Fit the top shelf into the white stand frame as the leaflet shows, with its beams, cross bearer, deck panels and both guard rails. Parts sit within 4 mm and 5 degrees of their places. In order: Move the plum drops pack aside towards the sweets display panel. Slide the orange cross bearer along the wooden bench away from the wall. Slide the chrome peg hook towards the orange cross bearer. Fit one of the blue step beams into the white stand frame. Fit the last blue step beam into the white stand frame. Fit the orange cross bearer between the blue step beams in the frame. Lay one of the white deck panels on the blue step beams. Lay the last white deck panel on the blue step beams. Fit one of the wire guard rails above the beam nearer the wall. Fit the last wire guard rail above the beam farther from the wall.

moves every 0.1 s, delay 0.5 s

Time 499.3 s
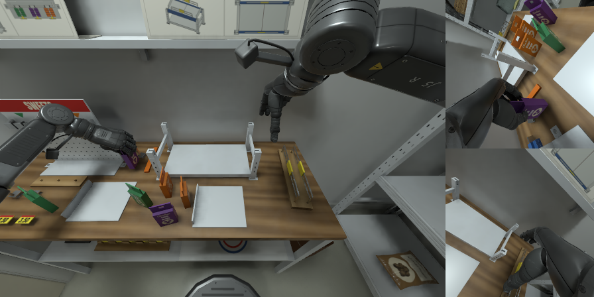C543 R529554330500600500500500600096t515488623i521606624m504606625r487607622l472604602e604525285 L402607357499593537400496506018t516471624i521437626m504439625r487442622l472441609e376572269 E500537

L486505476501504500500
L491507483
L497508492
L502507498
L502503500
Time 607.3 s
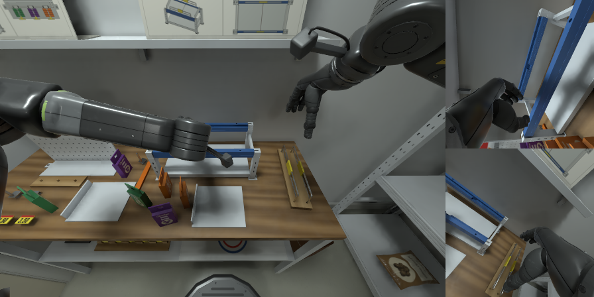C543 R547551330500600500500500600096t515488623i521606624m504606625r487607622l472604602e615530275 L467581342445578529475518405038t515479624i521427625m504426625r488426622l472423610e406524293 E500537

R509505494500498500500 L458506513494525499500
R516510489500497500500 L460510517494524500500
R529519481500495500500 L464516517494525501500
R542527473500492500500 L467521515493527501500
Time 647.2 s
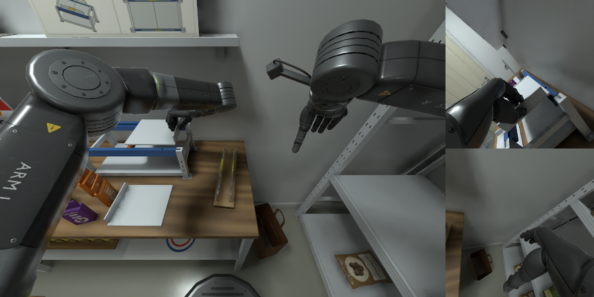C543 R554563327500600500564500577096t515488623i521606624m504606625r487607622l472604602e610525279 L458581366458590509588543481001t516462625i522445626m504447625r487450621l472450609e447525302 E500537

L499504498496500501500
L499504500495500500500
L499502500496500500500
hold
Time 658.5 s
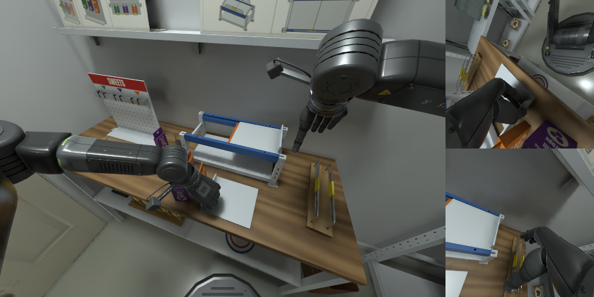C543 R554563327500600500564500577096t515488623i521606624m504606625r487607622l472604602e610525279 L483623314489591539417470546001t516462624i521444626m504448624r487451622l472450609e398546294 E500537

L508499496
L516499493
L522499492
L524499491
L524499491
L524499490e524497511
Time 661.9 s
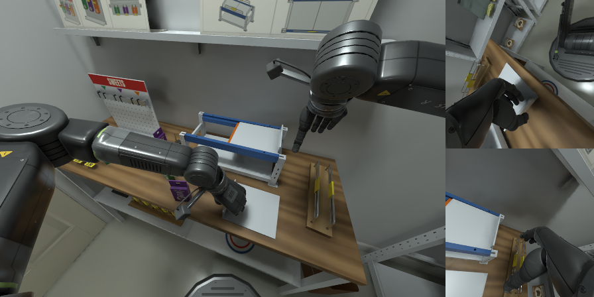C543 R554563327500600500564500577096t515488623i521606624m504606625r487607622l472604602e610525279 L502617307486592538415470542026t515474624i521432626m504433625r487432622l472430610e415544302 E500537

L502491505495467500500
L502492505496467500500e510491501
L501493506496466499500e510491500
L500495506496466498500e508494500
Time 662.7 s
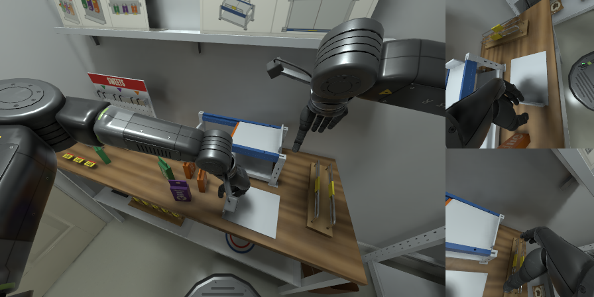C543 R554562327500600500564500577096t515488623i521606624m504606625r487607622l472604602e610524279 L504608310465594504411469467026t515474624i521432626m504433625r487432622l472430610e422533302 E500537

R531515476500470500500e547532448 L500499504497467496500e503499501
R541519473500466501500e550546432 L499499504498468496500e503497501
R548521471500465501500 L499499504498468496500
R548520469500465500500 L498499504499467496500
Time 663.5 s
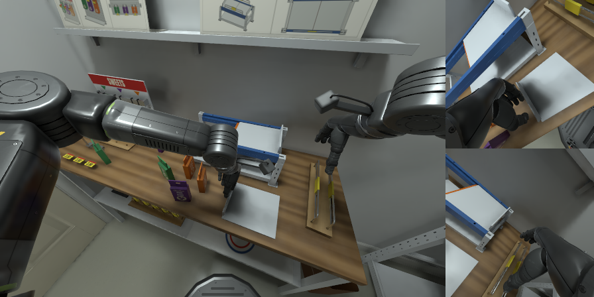C543 R569571317500600500522500598096t515488623i521606624m504606625r487607622l472604602e628536258 L504607314488595470469468410026t515474624i521432626m504433625r487432622l472430610e426531303 E500537

L499500503501467496500
L499499502502467496500
L499499502502467496500
L499500501503467496500
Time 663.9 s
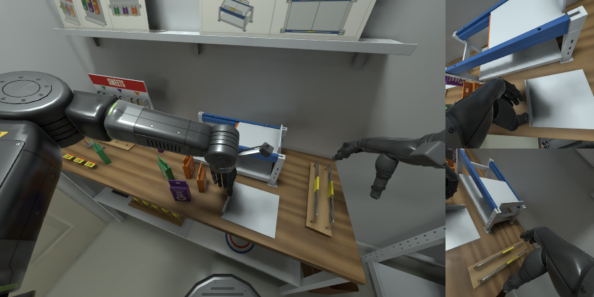C543 R583577307499600500483500599096t515488623i521606624m504606625r487607622l472604602e637555228 L504607316506594468506467406026t515474624i521432626m504433625r487432622l472430610e426531303 E500537

L500501501503468497500
L500507501503474498500e514501502
L500512501502481498500
R499499499 L499510500501490499500
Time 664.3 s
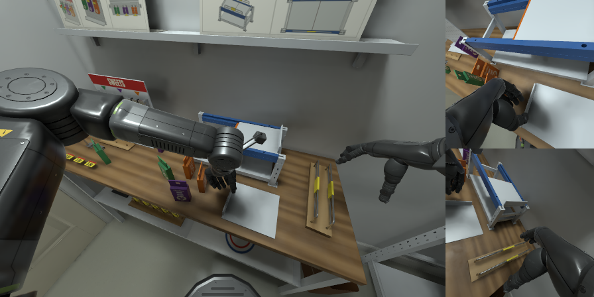C543 R586578305500600500474500596096t515488623i521606624m504606625r487607622l472604602e637557223 L505607318527594479550467420026t515474624i521432626m504433625r487432622l472430610e429530303 E500537

hold
hold
L499499499500500500500
hold
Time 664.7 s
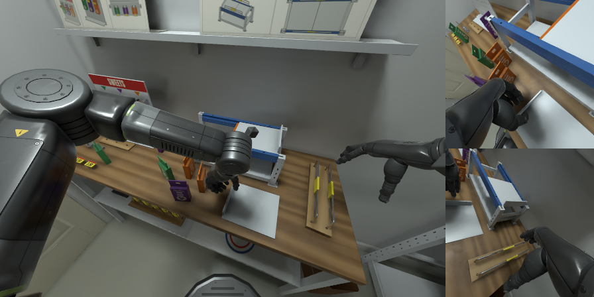C543 R586578305500600500474500597096t515488623i521606624m504606625r487607622l472604602e637557223 L506609319536593495577467445026t515474624i521432626m504433625r487432622l472430610e433531304 E500537

hold
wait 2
R498499499
hold
hold
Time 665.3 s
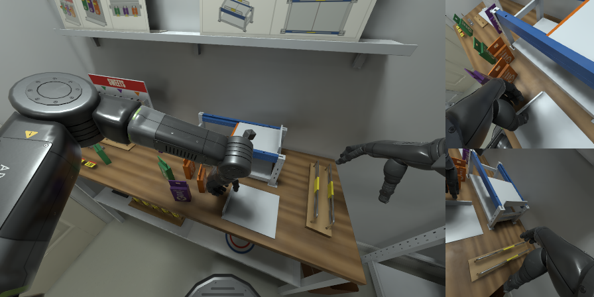C543 R586578305500600500474500597096t515488623i521606624m504606625r487607622l472604602e637557223 L506611319537593498580467449026t515474624i521432626m504433625r487432622l472430610e435532305 E500537

hold
L499506500
L499514500
L499524500
L499528500t500497500i500503500m500502500r501503500l500503500
L499523500t500495499i500503499
L499514499t500498500i500503500r500502500
L499505499t500496499i500503499m500501499e500509502
L499501499t500500501i500501500m500501500e500505501
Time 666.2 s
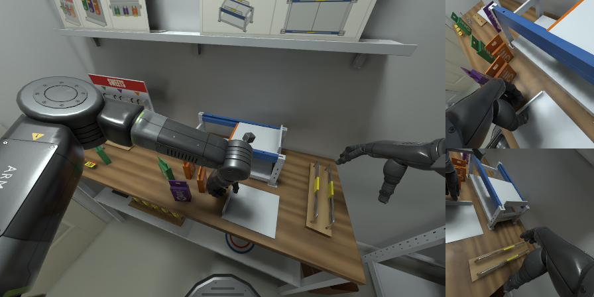C543 R586578305500600500474500597096t515488623i521606624m504606625r487607622l472604602e637557223 L506615319537593498580467449026t515474624i521432626m504433625r487432622l472430610e435534306 E500537

hold
Lt499500500i500501500m500502500r500503500l500504500
Lt500495500i500504500m500505500r500506500l500506500
Lm500505500l500506500
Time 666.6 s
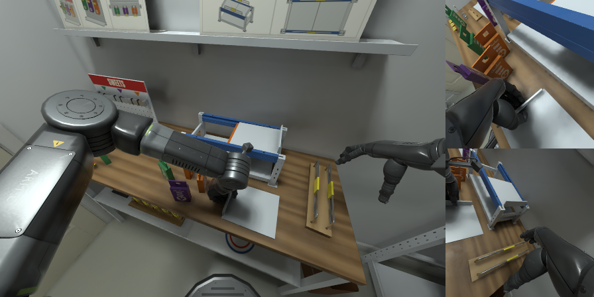C543 R586578305500600500474500597096t515488623i521606624m504606625r487607622l472604602e637557223 L506624319537593498580467449020t515470624i521436625m504435625r488435622l473433610e437540307 E500537

Lt500496500i500504500m500505500r500506500l500506500
Lt500495500i500504500m500505500r500506500l500506500
Li500504500m500505500r500506500l500506499
Lt500495500i500499500m500505500r500506500l500505499
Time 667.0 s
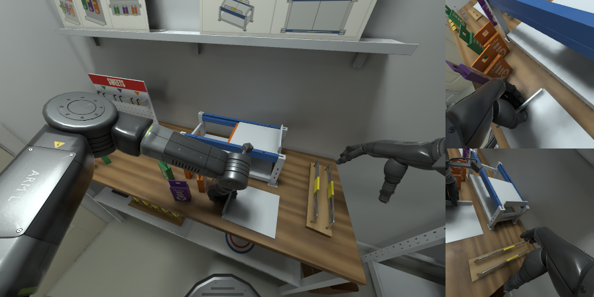C543 R586578305500600500474500597096t515488623i521606624m504606625r487607622l472604602e637557223 L506624319537593498580467449018t515469624i521437625m504437625r487437622l472435610e436541307 E500537

Lt500499500i500501500
Lt500493498i499505499m501502499l500502500
Lt501486494i499508497m501503497
Lt502481492i499510496m501504497
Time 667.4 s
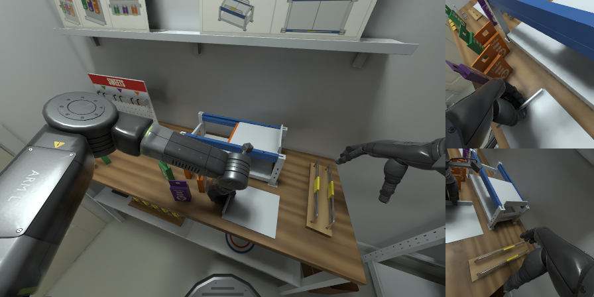C543 R586578305500600500474500597096t515488623i521606624m504606625r487607622l472604602e637557223 L506624319537593498580467449008t515464624i521441625m504443625r487443622l472442610e436541307 E500537

L499494500r501502499
L499488500m500506498r501504498
L499479500
L499473499
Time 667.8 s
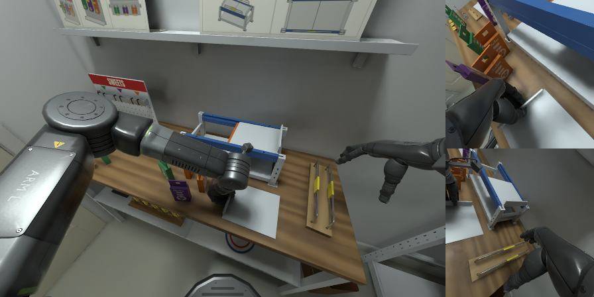C543 R586578305500600500474500597096t515488623i521606624m504606625r487607622l472604602e637557223 L506624319537593498580467449003t515462625i521443626m504445626r487449622l472447609e436541307 E500537

L499475499r500502499
L499482499
L500491499
hold
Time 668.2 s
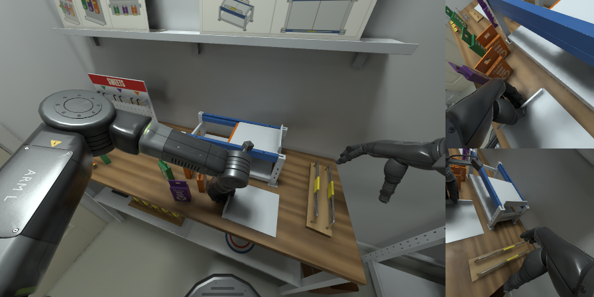C543 R586578305500600500474500597096t515488623i521606624m504606625r487607622l472604602e637557223 L506621319537593498580468449002t516461624i520443625m504445625r488450622l473447609e436540307 E500537

L499498500
hold
hold
hold
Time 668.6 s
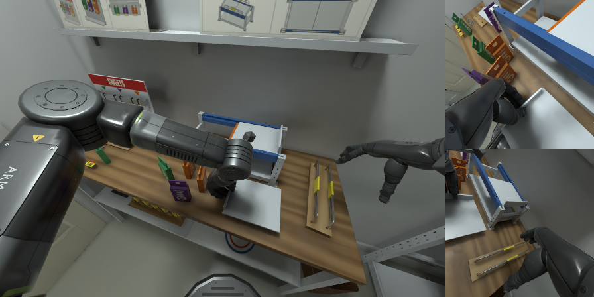C543 R586578305500600500474500597096t515488623i521606624m504606625r487607622l472604602e637557223 L506613319537593498580468449002t516461624i520443625m504446625r487450621l473447609e435535306 E500537

L499488500t500482493r500501500
L500475500500500499500
L500457500e495476492
L500444500e495470489
L499437502e494468487
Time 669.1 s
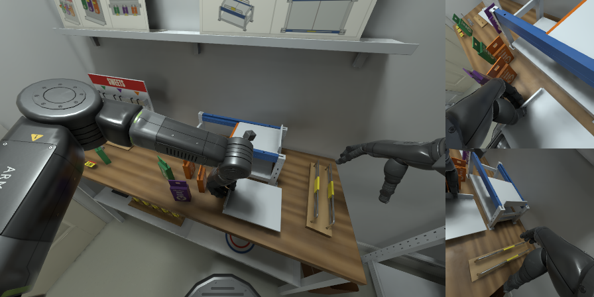C543 R586578305500600500474500597096t515488623i521606624m504606625r487607622l472604602e637557223 L506612319537593498580468449002t516461624i520443625m504446625r487450621l473447609e434535306 E500537

L496440503e492473487
L490446509
L482457514500500499500
L474468522500501498500
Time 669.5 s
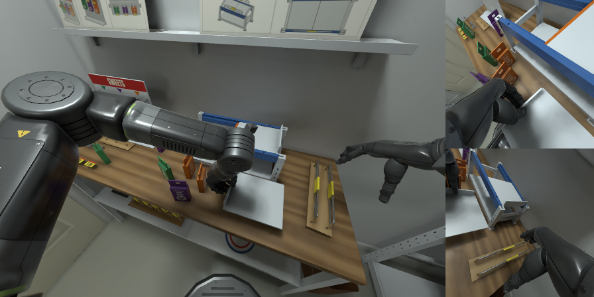C543 R586578305500600500474500597096t515488623i521606624m504606625r487607622l472604602e637557223 L506604319537593498580467449002t516461624i520443625m504445625r487450622l473447609e433530304 E500537

L467478529
L462490537
L462499544501500499500
L465506549e484512500
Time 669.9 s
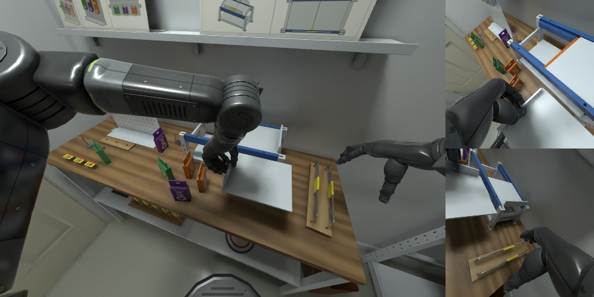C543 R586578305500600500474500597096t515488623i521606624m504606625r487607622l472604602e637557223 L504580321537593498580467449002t516461624i520443625m504446625r487450622l473447609e430519299 E500537

L468509553501501499500e492512503
L473510555
L476512558501500499500
L478513559501500499500
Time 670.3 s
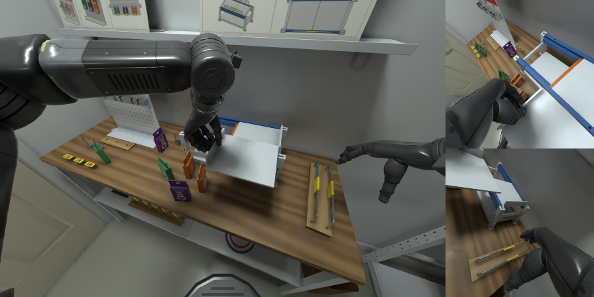C543 R586578305500600500474500597096t515488623i521606624m504606625r487607622l472604602e637557223 L492571333538592498579466448002t516461624i520443625m504446625r487450622l473447609e419518296 E500537

L478512559
L482506555502500499500e527513513
L487500550502500499500e534510511
L494500533
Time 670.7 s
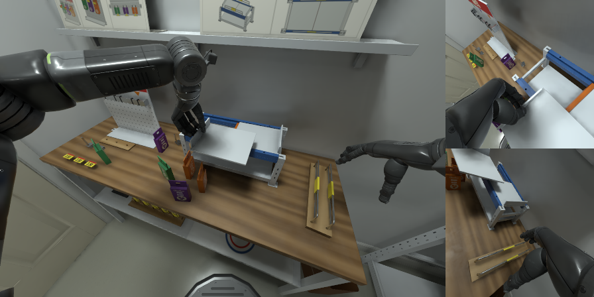C543 R586578305500600500474500597096t515488623i521606624m504606625r487607622l472604602e637557223 L480574354539592498578466447002t516461624i520443625m504445625r487450622l473447609e415524297 E500537

L499503515t499483493i500509497m501506496r501501499
L501502504
hold
R498498499
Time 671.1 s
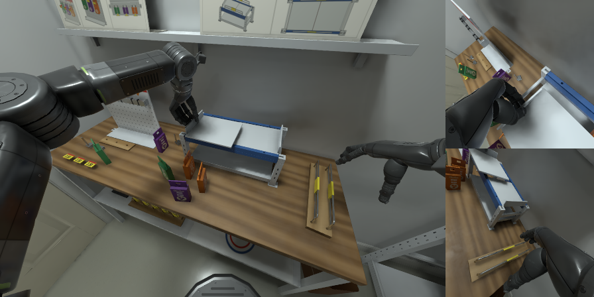C543 R586578305500600500474500597096t515488623i521606624m504606625r487607622l472604602e637557223 L471579377539592498578465447002t516461624i520443625m504445625r487450622l473447609e423532302 E500537

hold
hold
hold
L499500499500499499500
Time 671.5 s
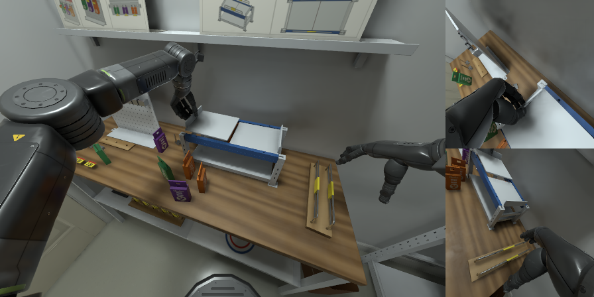C543 R586578305500600500474500597096t515488623i521606624m504606625r487607622l472604602e637557222 L470580387540592499577466447002t515461624i521444625m504445625r488449622l473447609e430534305 E500537

L499501499500498498500
L499504499501496498500
L499506498501496498500
L498507497502498498500
L498506496502499498500
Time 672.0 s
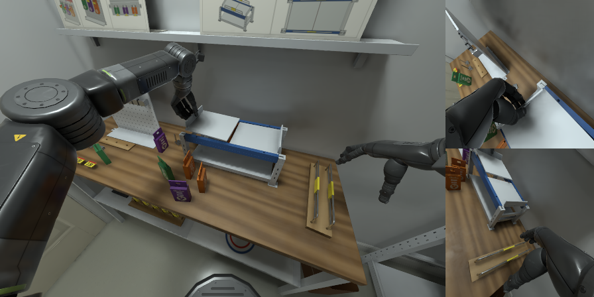C543 R586578305500600500474500597096t515488623i521606624m504606625r487607622l472604602e637557223 L470580387540592499577466447002t515461624i521444625m504445625r488449622l473447609e430534305 E500537

L498504497500499499500
L499503497498500500500
L499504499496500501500
L499504500495500501500
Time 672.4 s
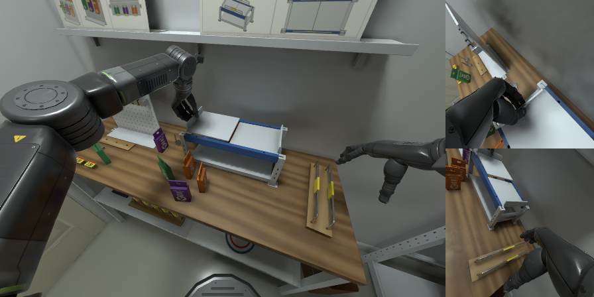C543 R586578305500600500474500597096t515488623i521606624m504606625r487607622l472604602e637557223 L470582387541591502579465450002t515461624i521444625m505445625r488449622l473447609e429535305 E500537

L499503500496500501500t500483493i500508497m500506497
hold
L499499499
hold
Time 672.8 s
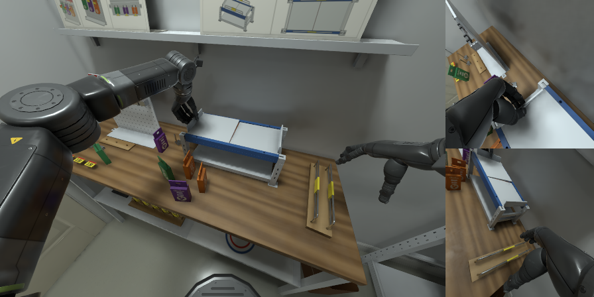C543 R586578305500600500474500597096t515488623i521606624m504606625r487607622l472604602e637557223 L470585386542591503579465450002t515461624i521444625m505445625r488449622l473447609e428536305 E500537

L499499499
hold
Lt500491497i500504499m500503499r500501500
Lt500500501i500500501m500500501r500501500
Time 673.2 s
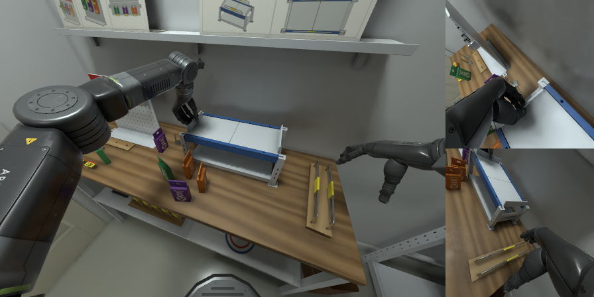C543 R586578305500600500474500597096t515488623i521606624m504606625r487607622l472604602e637557223 L470586386540592498580464452002t515461624i521444625m504445625r488449622l473447609e431537305 E500537

Lt500501500i500499500m500499500r500499500l500499500
L499500499t500501500i500498500m500498500r500498500l500498500
Lt500501499i500498499m500497499r500497500l500497500
Lt500502500i500497500m500497500r500496500l500496500
Lt499509500i500492500m500491500r500487500l498489500
Lt499509500i500492500m500491501r500489500l500488500
Li499494500r500492500
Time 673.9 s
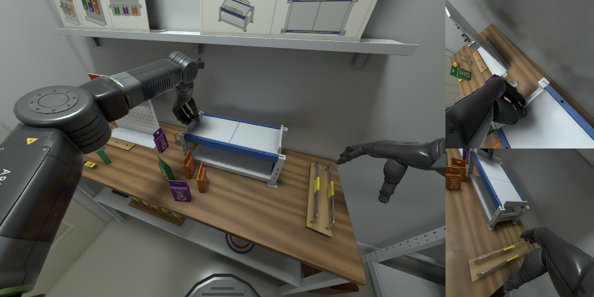C543 R586578305500600500474500597096t515488623i521606624m504606625r487607622l472604602e637557223 L470586387540592498580464452005t516464625i522443626m504445625r488449622l473447609e431537306 E500537

Lm500497500r500495500l501494500
hold
Lm500499500
R499499500500503500500t500505501i500495501m500494500r500495500l500496502 L499495498
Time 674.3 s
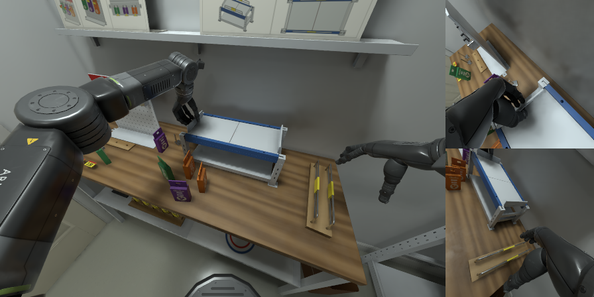C543 R586578305500600500474500597096t515488623i521606624m504606625r487607622l472604602e637557223 L470587387540592498580464452017t515469625i522437625m504438625r488440622l472438609e431537306 E500537

R499498502500508500500t500511501i500489501m500489500r500489500l500492504 L499489497500501500500
R499498505499516500500t500511501i500488501m500488500r500488500 L495483490500503501500t500506500i500494500m500494500r500494500l500495500
R500498507498525500500t500513500i500488500m500488500r500488500l500495502 L488481478500506502500t500510500i500490500m500490500r500490500l500490500
R500498510498531500500t500512500i500489500m500488500r500488500l501494503e499493514 L480484463501510503500e453482483
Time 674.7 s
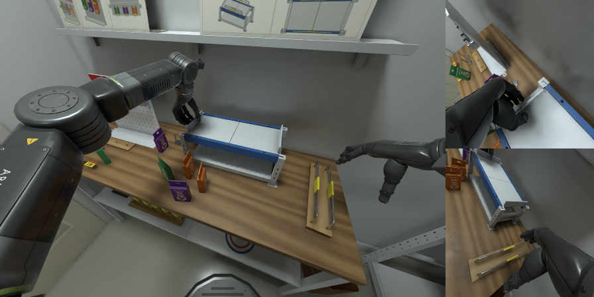C543 R586578305500600500474500597096t515488623i521606624m504606625r487607622l472604602e637557223 L470587387540592498580464452025t515473624i521433625m504433625r488433622l473430609e431537306 E500537

R501497511499533500500t500512500i500489500m500488500r500488500l501490503 L475489450501513504500e442484476
R503498511499534500500t500513500i500489500m500488500r500488500l500486502 L472493443500515504500e441487471
R505499511498534500500t500511500i500489500m500488500r500488500l500485501 L470495443500517505500
R507500510498534501500t500510500i500488500m500488500r500488500l500488500 L468495447501519505500
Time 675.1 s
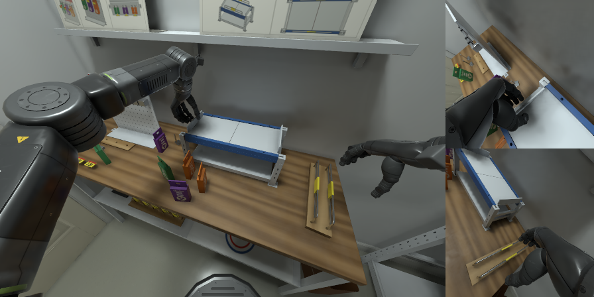C543 R586578307500600499489501599080t515499624i521593626m504595625r488595622l472597606e637556225 L469582384539592497579465450032t515476624i521430625m504429625r488429622l473427609e430536305 E500537

R508503508498533501500t500509500i500489500m500489500r500489500l500488500 L466496451502522506500
R508504507499533501500t500508500i500494500m500495500r500495500l500495500 L462496456502524507500
R507506506499534501500t500503500i500497500m500497500r500497500l500496500e492489525 L457496458503527507500e453509454
R506510505500534501500t500499500i500498500l500498500 L455499459504528507500e454515449
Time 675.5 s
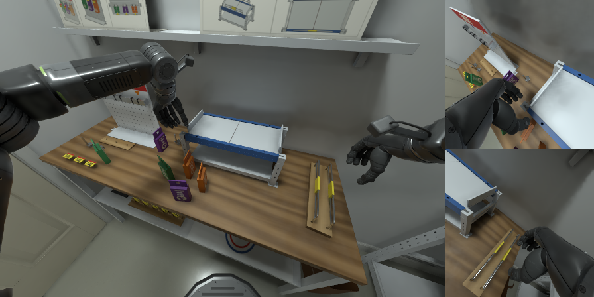C543 R588577311498600498535503594049t515515624i521579626m504579625r488579622l473583609e637551236 L459578365533594492570470436045t515483624i521423625m504423625r488422622l473420609e409530296 E500537

R507514505500533501500t500503499i500496499m500497499 L455500458506529507500e457520444
R507519506499533501500t500502500i500500499m500499500 L457501455506528506500
R506524508499534501500i500501500 L460502451507528505500
R505528509500534502500 L463502448507527504500
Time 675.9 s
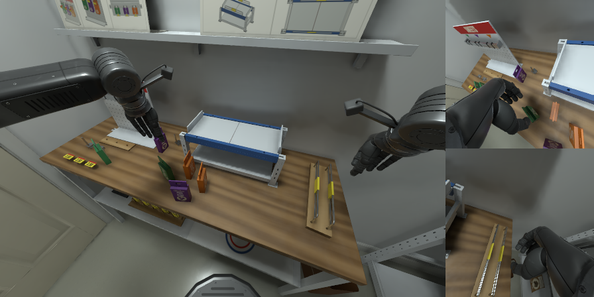C543 R591579315494600497574506567027t515525625i521567626m504568625r488568622l472571609e634547247 L444577346521597487550478416046t515483624i521423625m504423625r488422622l473420609e388530281 E500537

R506531509501533502500 L467501445507527504500
R506532508501529501500e489484516 L474501451506523503500e491526456
R505533506500523501500e490484514 L482500462504517502500e498530451
R504524505501515500500e494492509 L489500477503511500500e501522469
